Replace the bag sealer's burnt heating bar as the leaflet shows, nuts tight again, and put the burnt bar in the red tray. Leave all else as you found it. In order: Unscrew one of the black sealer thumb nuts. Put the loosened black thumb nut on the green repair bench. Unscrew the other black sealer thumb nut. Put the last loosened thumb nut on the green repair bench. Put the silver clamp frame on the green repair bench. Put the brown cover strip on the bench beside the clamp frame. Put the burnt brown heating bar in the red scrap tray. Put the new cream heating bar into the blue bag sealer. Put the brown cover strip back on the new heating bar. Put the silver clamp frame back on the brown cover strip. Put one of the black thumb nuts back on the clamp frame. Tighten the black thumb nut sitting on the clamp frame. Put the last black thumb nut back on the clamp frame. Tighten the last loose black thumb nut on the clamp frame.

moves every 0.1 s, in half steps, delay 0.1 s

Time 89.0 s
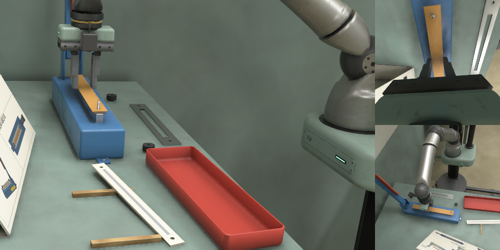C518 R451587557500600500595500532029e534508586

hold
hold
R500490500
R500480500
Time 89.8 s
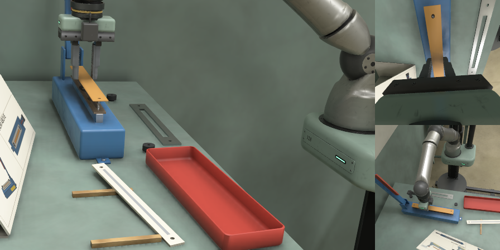C518 R451581557500600500595500532029e535506586

R542472528
R558492540
R566510546
R567524544
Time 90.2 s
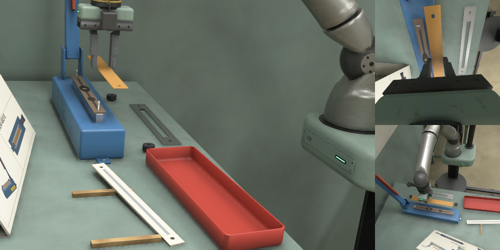C518 R460577563500600500595500532029e544496590

R550552533
R530574519
R513588510
R503588504
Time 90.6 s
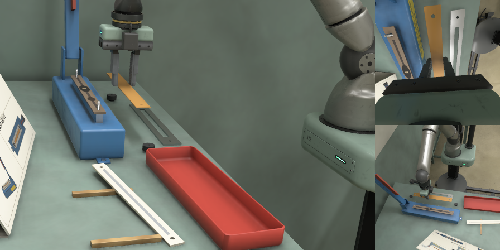C518 R471590570500600500595500532029e550491594

R500576500
R500558500
R500538500
R500526500
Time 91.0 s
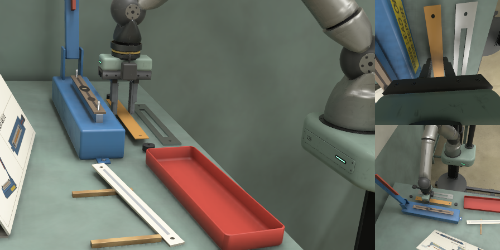C518 R471605571501600500595499532029e544496594

R500512500
hold
hold
R500500500500500500515
hold
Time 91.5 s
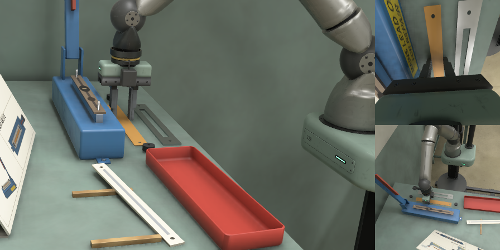C518 R471608571500600500595500532029e542498594

hold
hold
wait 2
R500474500
R500446500
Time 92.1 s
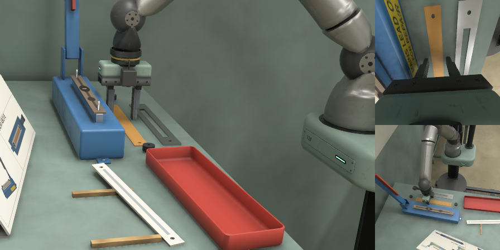C518 R471608571500600500595500532044e542498594

R500422500
R498412499
R492406493
R482412487
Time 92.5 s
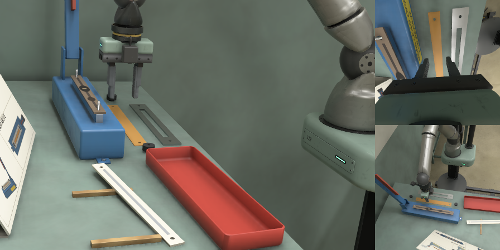C518 R471592570500600500595500532044e548492594

R458434472
R437458457500500500497
R429486451
R434506454
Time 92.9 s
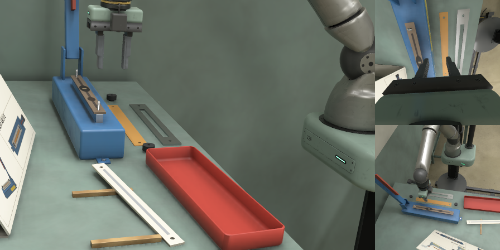C518 R463577565500600500595500532044e546494591

R450528467
R468544480
R484540491
R496530495
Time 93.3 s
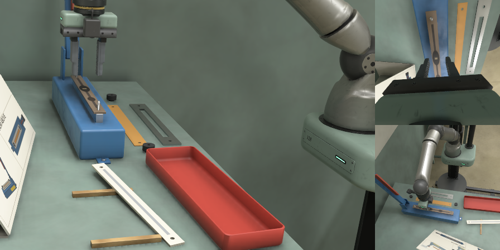C518 R452581557500600500595499532041e536506586

R502524501
R502524501
R500514500
R500504500
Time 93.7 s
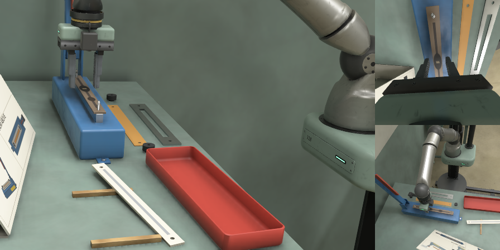C518 R451587557500600500595500532041e534508585

hold
R500500500500500500460
hold
hold
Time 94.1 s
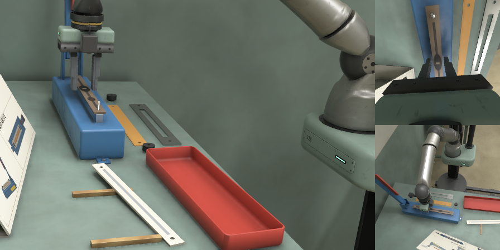C518 R451588557500600500595500532023e534508586

hold
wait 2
R500488500
R500474500
R500468500
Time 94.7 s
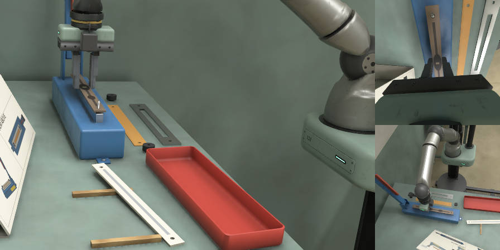C518 R451586557500600500595500532023e534507585

R501468498
R510462487
R523458472
R539472451500498500500
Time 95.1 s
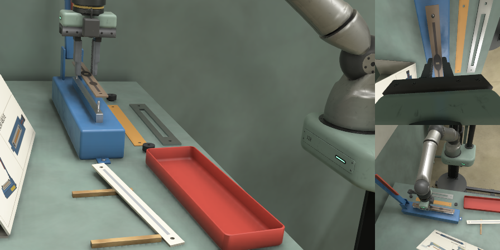C518 R453578555500600500595500532023e536505585

R552492435
R561500424
R565498422500498500500
R566498420
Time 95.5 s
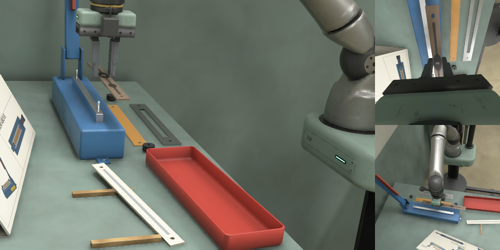C518 R464576540500600500594500533023e543498580

R565500417501498498500
R565500417
R566500420498498499500
R566498420
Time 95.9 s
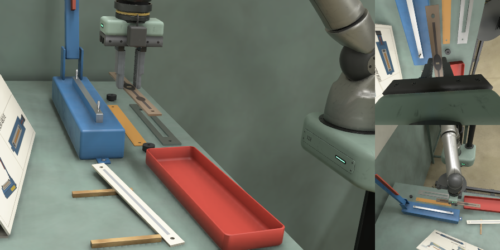C518 R479576522500600501594500535023e549494573

R564500419500498500500
R565500417500496500500
R566500420
R565500422
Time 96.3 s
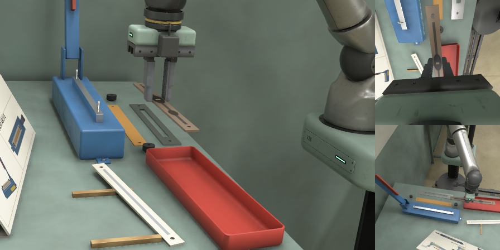C518 R492576506500600500593500536023e554492566

R564502419500498500500
R563512421
R560526426498498499500
R545554445498498499500
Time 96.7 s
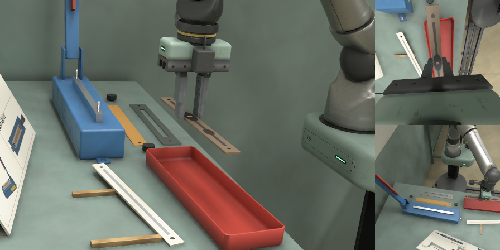C518 R507578486500600500593500538023e558493557

R527580465
R512578484
R504558497
R502532501
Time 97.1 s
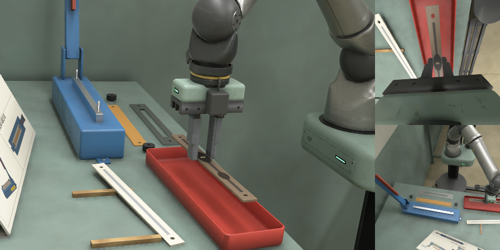C518 R513592479500600500592500538023e556498550

R500510500
hold
hold
R499516502
R497532501
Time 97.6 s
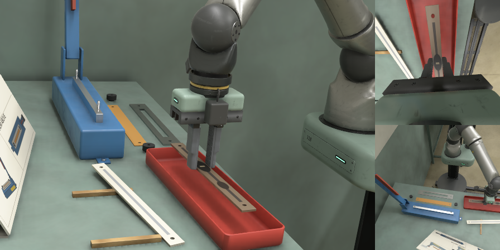C518 R513596480500600500592500538023e555499550

R497538501
R500534500
R500528500
R500522500
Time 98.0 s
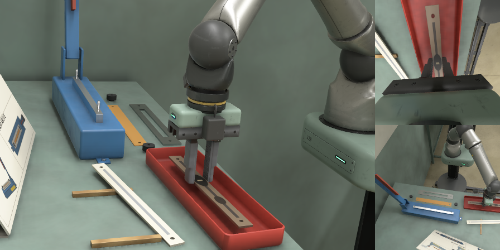C518 R512604480500600500592500538023e553502548

hold
R500502500
hold
hold
R500500500502500501517
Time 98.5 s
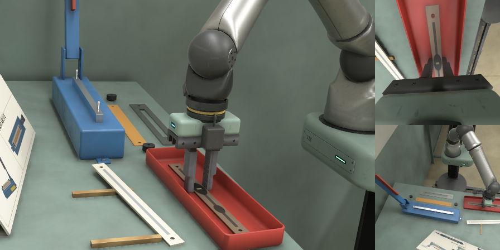C518 R512607480500600500592500538023e553503547

hold
R500500500500500500500
hold
hold
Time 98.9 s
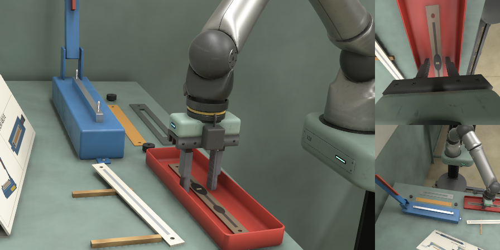C518 R512607480500600500592500538040e553503547

hold
R500484500
R500468500
R500460500
R498460499
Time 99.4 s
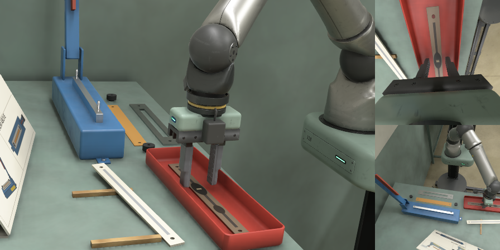C518 R512603480500600500592500538040e554502548

R489454496500498500500
R474452490500496500500
R452468480503492499500
R434488470504490500500
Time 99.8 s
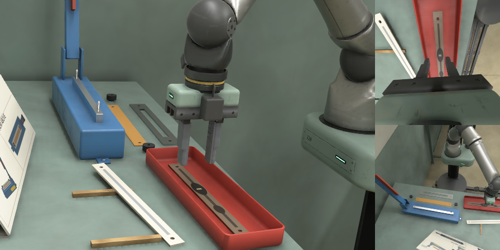C518 R509593479500600500592500539040e555500549

R423500466503488502500
R419504464501488503503
R421516465502488501500
R432530471503490502500
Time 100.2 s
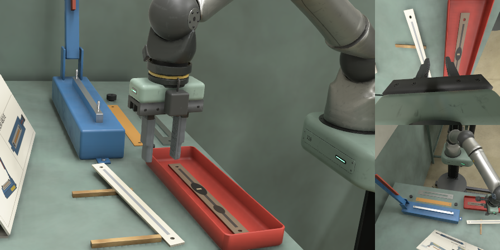C518 R493591472499600502588500547043e547515541

R456540480501494503500
R480540491
R494526499
R498510499
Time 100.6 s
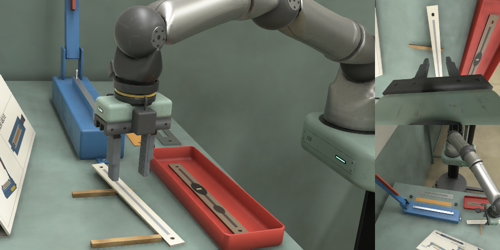C518 R483599467498600504586499552043e543532534

hold
hold
R500512500
R502524501502500501500
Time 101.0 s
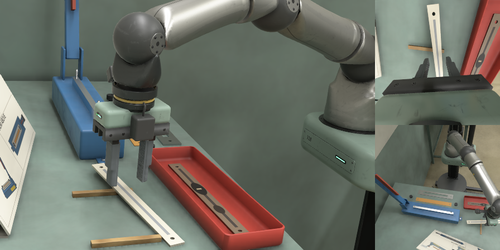C518 R483600467498600503586500552043e542532534

R502526501
R501520498
R500512500
R500506500
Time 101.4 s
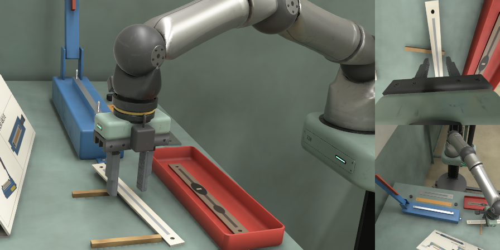C518 R483605467498600504586500552043e542534533

hold
R500500500500500500460
R500500500500500500460
R500500500500500500460
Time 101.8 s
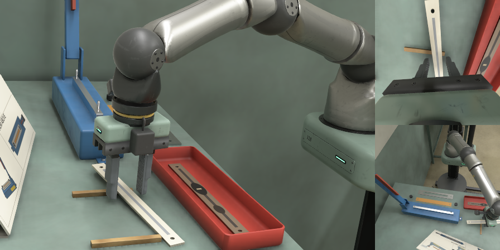C518 R483606467498600504586500552041e542534533

hold
hold
hold
R500470500
R500436500
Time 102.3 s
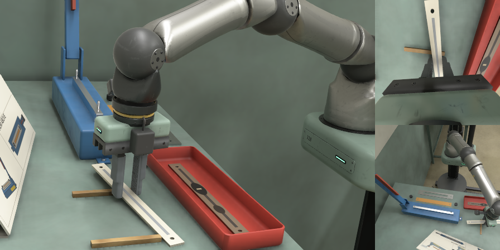C518 R483605467498600504586500552023e542534533

R500408500
R497400505
R491404527498502499500
R481418554498504499500
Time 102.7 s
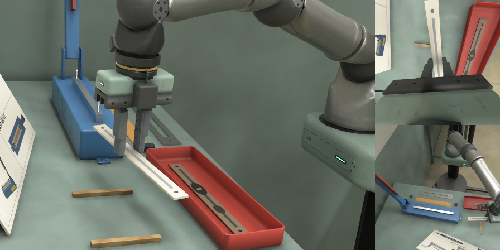C518 R483585468498600504586500552023e544530533

R469446579500506500500
R466478593501506498500
R464494601499506497500
R463498603498508499500
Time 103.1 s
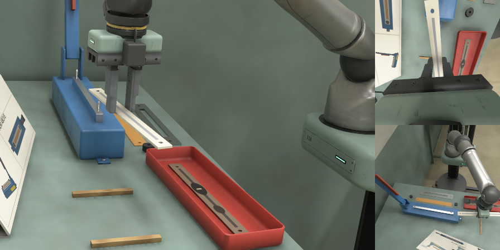C518 R477576484498600504587500548023e542517545

R463498603498508499500
R464498601498508499500
R463500603500508500500
R463500603500506500500
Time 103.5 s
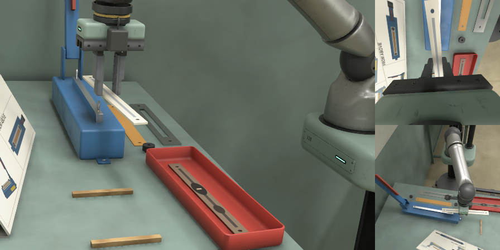C518 R468576509499600502591500542023e541508560

R464500601498506499500
R464498601498508499500
R463498603500508500500
R462500600500506500500
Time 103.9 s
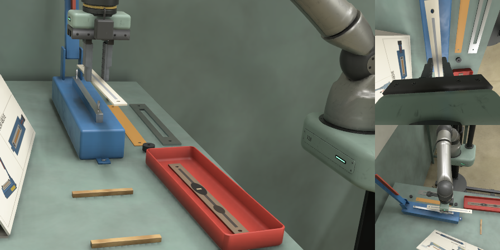C518 R460575532500600501593500537023e539504573

R465500595498506499500
R468506585498506499500
R477522561500504500500
R488534534500504500500
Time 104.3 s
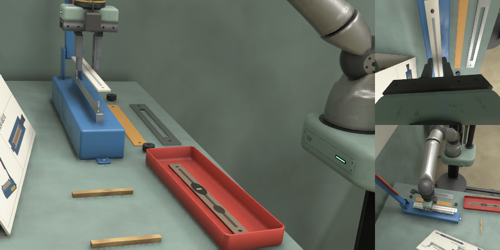C518 R453576550500600500594500534023e537505582

R497524514
hold
hold
hold
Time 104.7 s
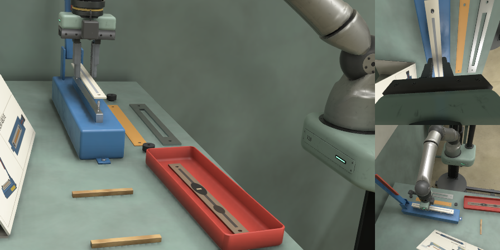C518 R452581555500600500595500532023e536506584

R500504500
R498508499
R500512500
R500514500
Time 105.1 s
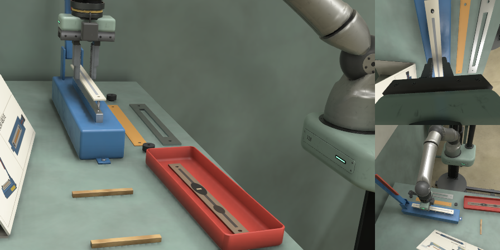C518 R451582555500600500595500532023e535506584

R500516500
R500520500
R500522500
R500520500
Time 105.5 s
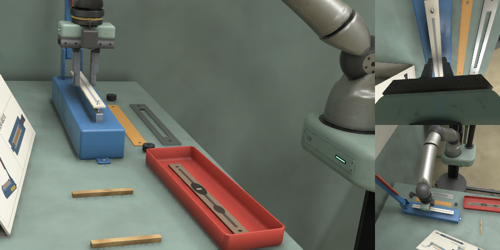C518 R452586555500600500595500532023e535507584

R500512500
hold
hold
R500500500500500500515
hold
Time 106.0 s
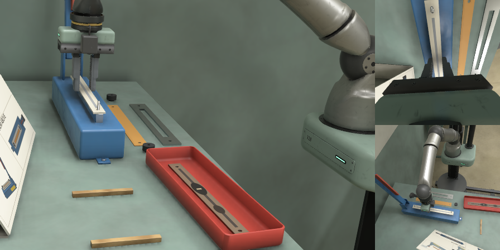C518 R452588555500600500595500532023e534508584

hold
hold
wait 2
R500488500
R500476500
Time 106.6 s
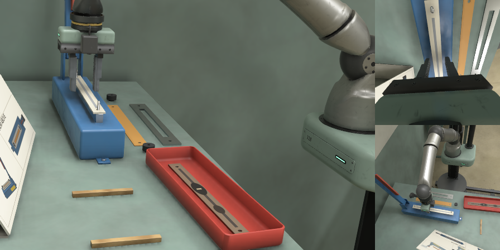C518 R452588555500600500595500532038e534508584

R500472500
R502470501
R515460511
R530456524500500500503
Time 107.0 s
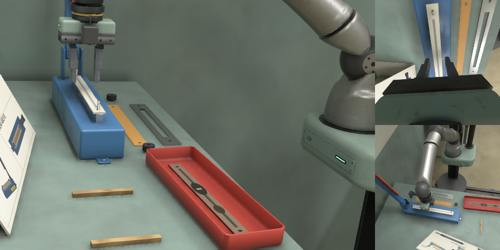C518 R452582555500600500595500532038e535506584

R552472543
R568498554
R570526555
R559556547
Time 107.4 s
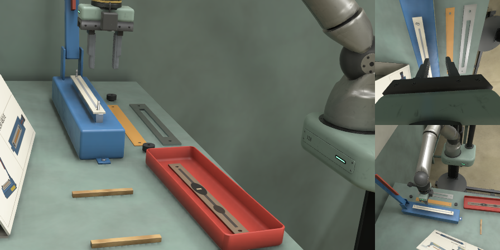C518 R462577564500600500595500532041e546494590

R536584530e502498522
R515596511
R503588502500498500500
R500564500
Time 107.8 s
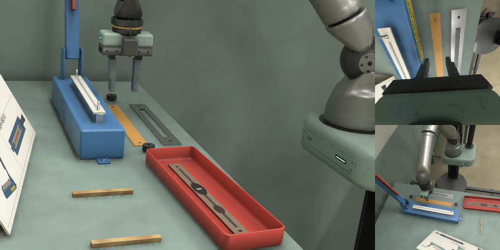C518 R471594570500600500595500532041e547493595

R500534500
hold
R500500500
hold
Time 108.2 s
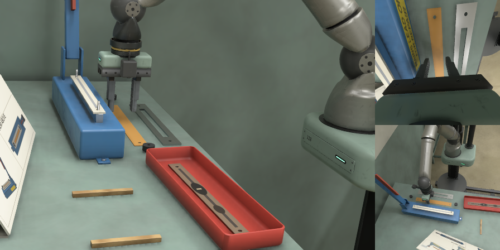C518 R471602570500600500594500533041e544496595

R500502500
R502512501
R503524504
R501524503
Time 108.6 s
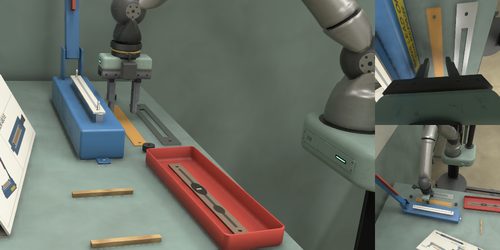C518 R471604570500600500594500533041e544496595

R500518500
R501512498
R502506501
R500502500
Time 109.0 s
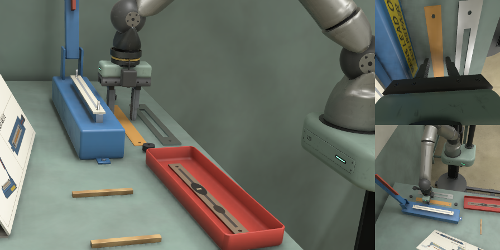C518 R471608571500600500594500533041e542498594

R500502500500502500497
hold
R500502500500500500500
R500502500500498500497
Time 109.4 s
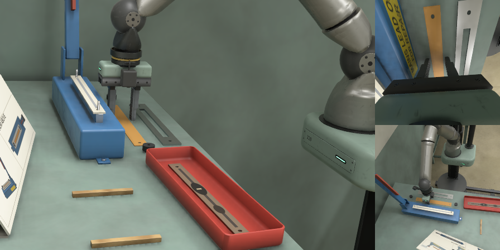C518 R471608571500600500595500532038e542498594

hold
R500502500500500500497
hold
R500502500500500500497
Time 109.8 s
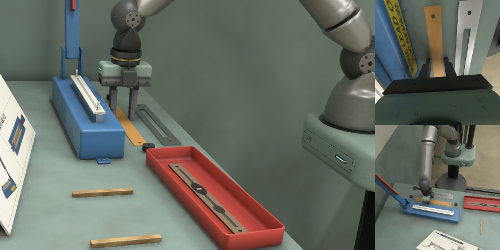C518 R471608571500600500595500533032e542498594

hold
R500502500500500500497
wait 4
R500474500500500500490
R500444500500500500490
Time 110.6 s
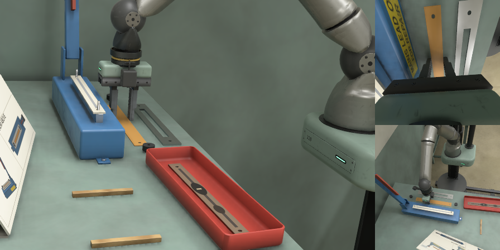C518 R471608571500600500594500533029e542498595

R500418500500500500490
R498406499
R490402494
R478408486
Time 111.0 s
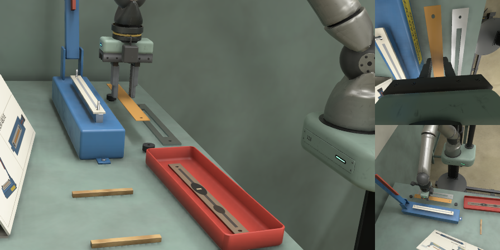C518 R471592571500600500595500533029e548492595

R455434470
R434460454
R427488450
R433506456
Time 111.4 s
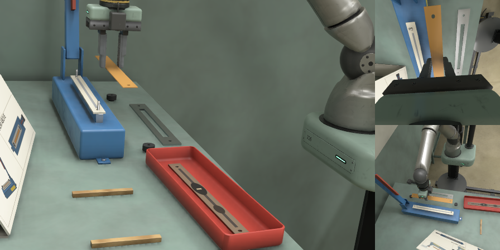C518 R462576564500600500594500533029e545495591

R453526469
R473536483
R488524493
hold
